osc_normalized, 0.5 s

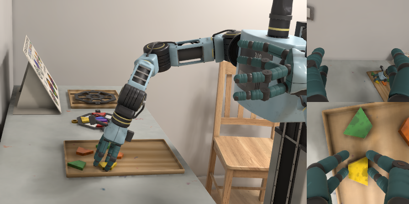R 553 -50 26, 34 -6 -94, -16 -99 0, 28, tips 19 -22 130, 19 22 130, -19 26 131, -19 -26 131. L 370 425 426, 89 -46 -7, -41 -85 34, 112, tips 19 66 131, 19 -66 131, -19 -66 131, -19 66 131. Base. Camera 748 1158 585, -26 -92 -28, -97 25 7

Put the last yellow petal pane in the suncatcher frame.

[-0.041, -0.198, 0.189, 0.030, 0.033, -0.235, 0.51, 0.000, 0.000, 0.000, 0.000, 0.000, 0.000, 0.000, 0.000, 0.000, 0.000, 0.000, 0.000, 0.002, 0.001, -0.001, 0.000, 0.000, 0.000, -1.00, 0.000, 0.000, 0.000, 0.000, 0.000, 0.000, 0.000, 0.000, 0.000, 0.000, 0.000, 0.000, 0.000, 0.000, 0.000]
